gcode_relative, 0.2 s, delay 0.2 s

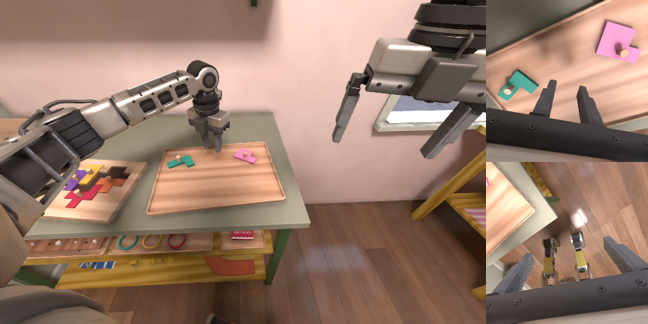R 391 -99 1094, 0 0 -100, 0 -100 0, 110. L 523 261 898, 0 0 -100, -16 -99 0, 34. Base. Camera 119 26 1251, 70 23 -68, 31 -95 0

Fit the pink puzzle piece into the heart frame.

T2 G91 G1 X17.9 Y-29.6 Z-3.7 A0.0 B0.1 C-0.2 S33.7
